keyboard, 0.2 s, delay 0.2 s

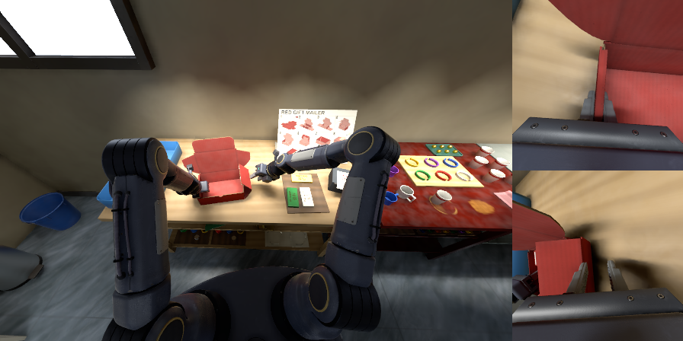R -2 668 539, -57 77 30, 82 56 12, 34. L -280 721 497, -7 88 47, 99 -1 16, 9. Base. Head -9 49. Camera 742, 0 75 66, 100 0 0

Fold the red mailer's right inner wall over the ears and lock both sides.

R> a21 r2 s3 i1 e1 L> x9
